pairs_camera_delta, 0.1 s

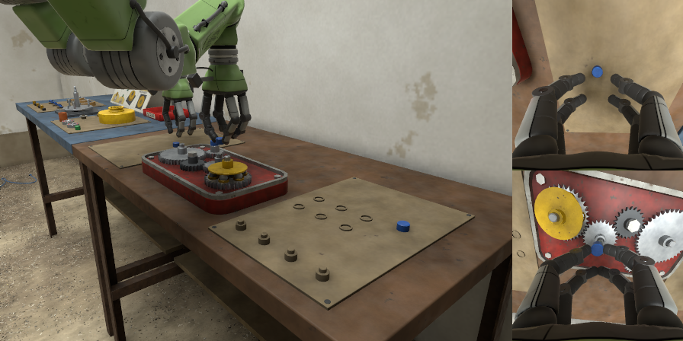R -65 -76 822, 1 95 32, -77 -20 61, 14, tips 18 -15 146, 18 15 146, -18 6 143, -18 -6 143. L -224 -120 1126, 1 95 32, -62 -25 74, 36, tips 18 26 147, 18 -26 147, -18 -25 147, -18 25 147. Base. Camera 1082, -1 -95 -32

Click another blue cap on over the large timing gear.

R: position x=-4 y=+12 z=+10 rotation rx=+0.5 ry=+0.0 rz=+0.2 grip=-14 thumb thumb_x=+0 thumb_y=+12 thumb_z=-5 index index_x=+0 index_y=-17 index_z=-7 middle middle_x=+0 middle_y=-7 middle_z=-3 ring ring_x=+0 ring_y=+7 ring_z=-3 | L: position x=+1 y=+1 z=+1 rotation rx=+0.5 ry=+0.0 rz=+0.0 grip=+1 thumb thumb_x=+0 thumb_y=+0 thumb_z=+0 index index_x=+0 index_y=+0 index_z=+0 middle middle_x=+0 middle_y=+0 middle_z=+0 ring ring_x=+0 ring_y=+0 ring_z=+0 | base forward=+0 left=+0 turn_left=+0.0
